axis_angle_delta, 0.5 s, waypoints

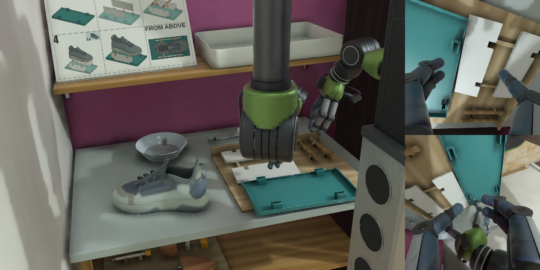R 394 -35 947, -7 44 -90, -97 17 16, 30, tips 0 -24 145, 12 23 147, -12 23 147. L 449 91 855, 13 6 -99, 98 15 14, 89, tips 0 53 146, 12 -53 147, -12 -54 147. Base. Camera -628 509 1458, 89 -19 -42, -23 -97 -5

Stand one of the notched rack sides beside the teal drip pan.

right position: -0.1 0.0 0.1; rotation: -0.95 0.29 0.12 0.4; thumb: 0.0 0.0 0.0; index: 0.0 -0.1 -0.1; middle: 0.0 0.0 0.0
left position: -0.8 -1.5 -2.2; rotation: -0.28 0.96 -0.08 12.0; gripper: 7.7; thumb: 0.0 -0.3 0.0; index: 0.0 0.5 0.1; middle: 0.0 0.6 0.1
base: 0.0 0.0 0.0
